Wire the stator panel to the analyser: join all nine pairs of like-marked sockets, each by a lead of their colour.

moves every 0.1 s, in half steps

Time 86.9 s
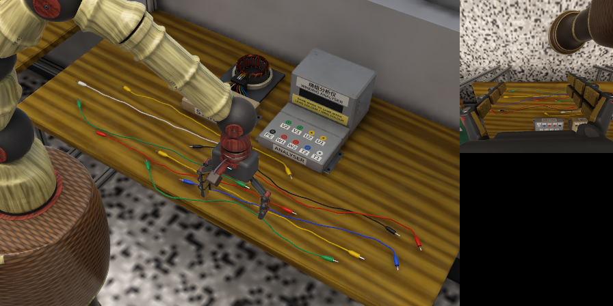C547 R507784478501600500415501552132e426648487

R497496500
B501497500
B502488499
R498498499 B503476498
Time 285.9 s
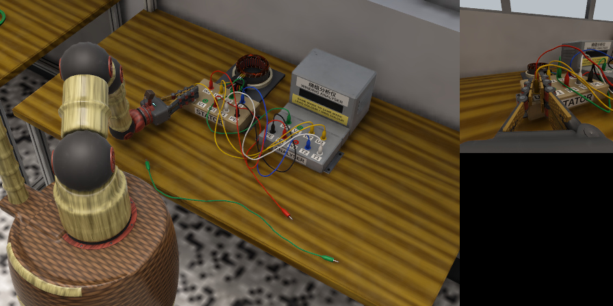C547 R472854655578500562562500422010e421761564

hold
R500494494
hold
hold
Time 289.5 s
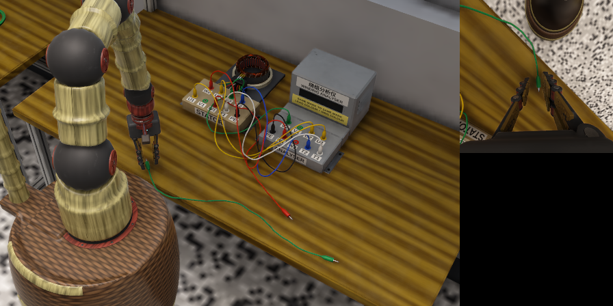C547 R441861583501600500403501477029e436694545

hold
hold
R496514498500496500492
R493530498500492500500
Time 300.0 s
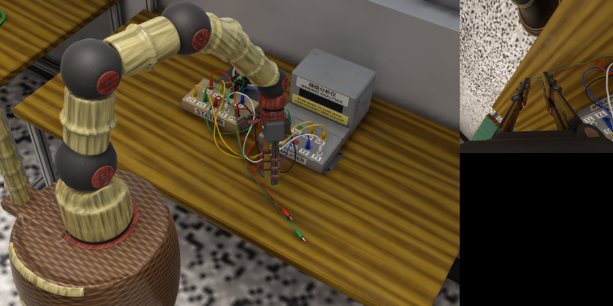C547 R535833543505594465487535593028e479691518

R570508416526576490500
R564524418526576490500
R561542427525576489500
R546568443522570488500
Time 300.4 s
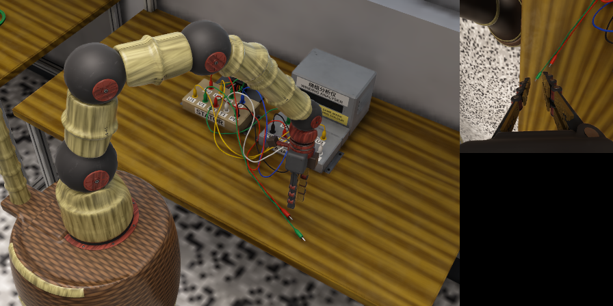C547 R551840525497599486547514587028e489693504

R530586465518562490500
R511590482515552492500
R502578496513544491500
R496556501510534493500
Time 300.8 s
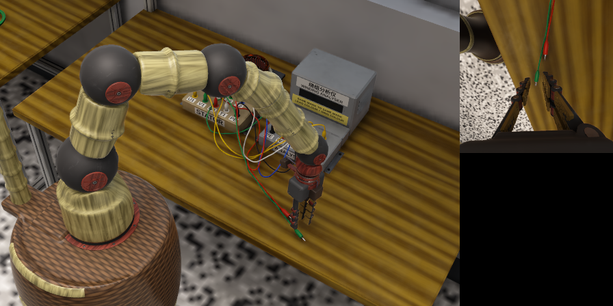C547 R554857521498600497576503565028e496703499

R494534503507526493500
R496514501504514496500
R496504501
hold
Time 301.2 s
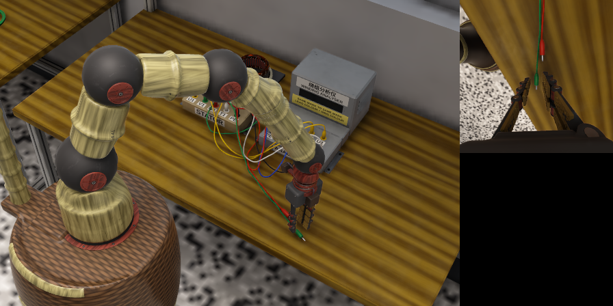C547 R554861522500600500581500558028e497706498

hold
hold
hold
R494496500
R493496501
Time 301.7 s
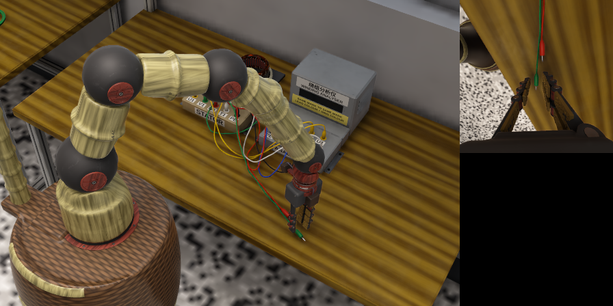C547 R553861522500600500581500559028e497706499

R493496501
R496496501
hold
hold
R496514504500508500492
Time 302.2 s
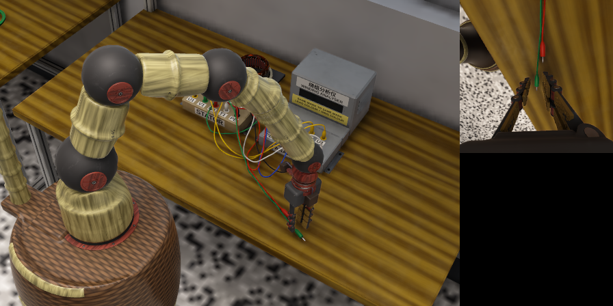C547 R553861522500600500581500559028e497706499

R494530508500516500500
R494536505500514500500
R497528503
R497516500501500499476
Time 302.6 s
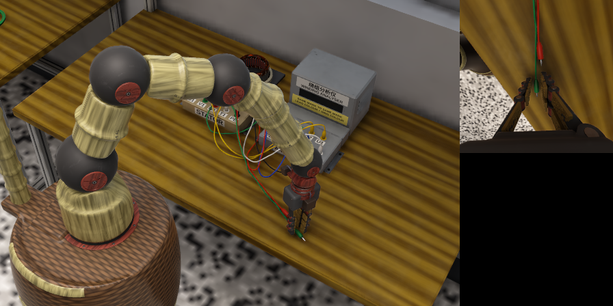C547 R553868523500600500585500552020e499711500

hold
R495502497500500500500
hold
hold
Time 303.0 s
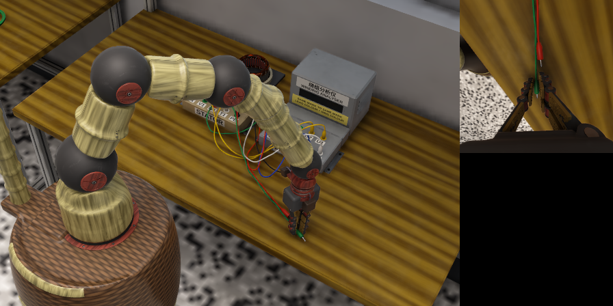C547 R553868524500600500585500552011e499712500

R495482497
R494458500501500501500
R497426503510506505500
R498406507518510511500
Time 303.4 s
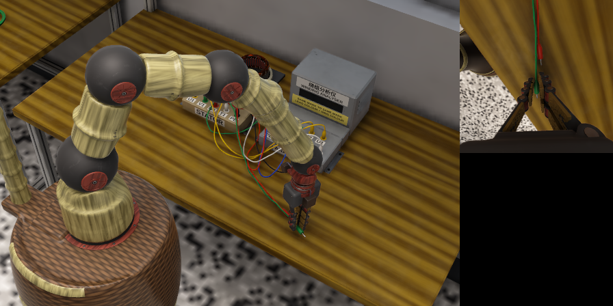C547 R553863524500600501585500552010e497706499

R499394520529516517500
R501392537537520520500
R502400562544522522500
R504412585548522521500
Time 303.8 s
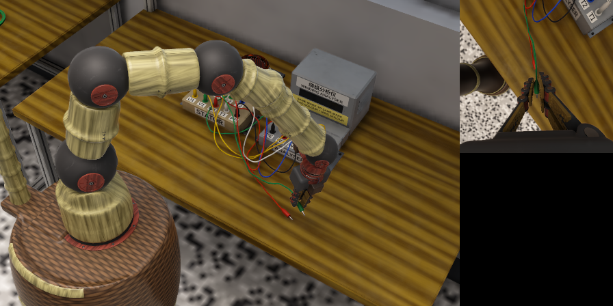C547 R553843529491597522591499541010e494695492

R506430602553522520500
R510446612554522516500
R508462617556522514500
R508472619556524511500
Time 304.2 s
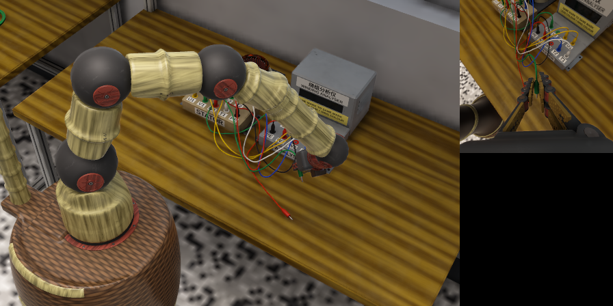C547 R554830553484579559597500525010e496699491

R508476619556526509500
R508476619556526506500
R508476619555528504500
R509478618554530500500
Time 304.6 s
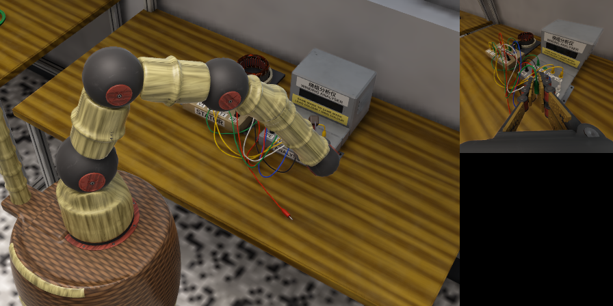C547 R556826574491555583599499511010e497710495

R509478618552532499500
R509484615551532497500
R511502611547532495500
R510526604540530494500
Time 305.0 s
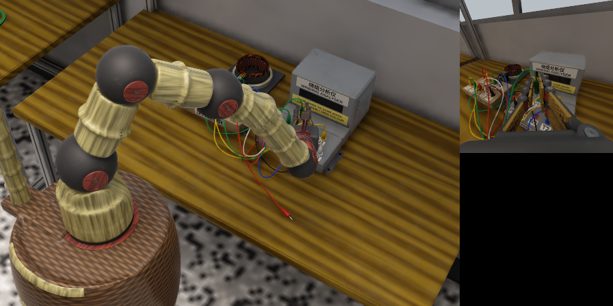C547 R559824601513519597599499487010e495726505

R507554580530526495500
R507574556521520497500
R503582533514512498500
R502578520
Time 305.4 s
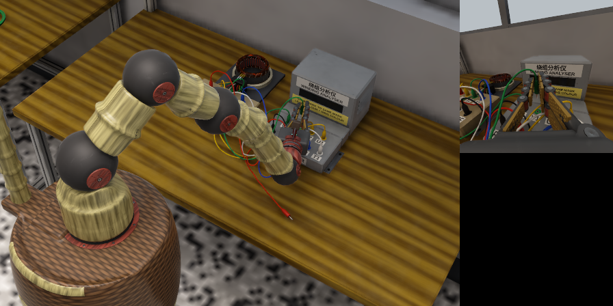C547 R561835614525503597597500475010e495748515

R498562510
R498542504
R499520501
hold
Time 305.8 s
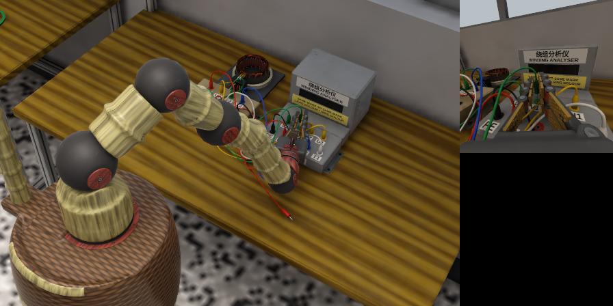C547 R561847616526502596596500474010e495758517

R499502499
hold
hold
R500498500
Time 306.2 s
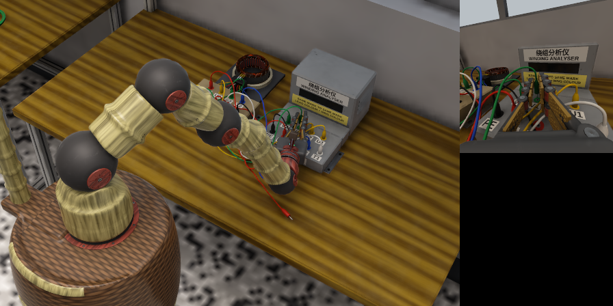C547 R561848616526502596596500474010e495759517

R501500499
R501504499
R499506499
R497508497
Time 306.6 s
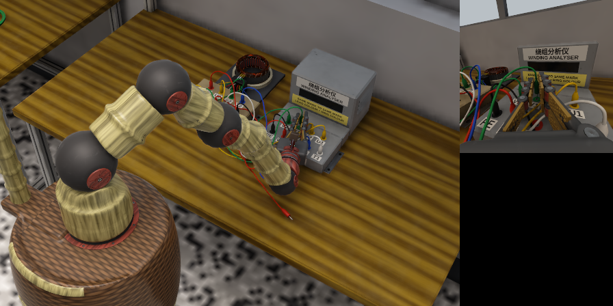C547 R561849616526502596596500474010e496760517

R497508497
R497504497
hold
hold
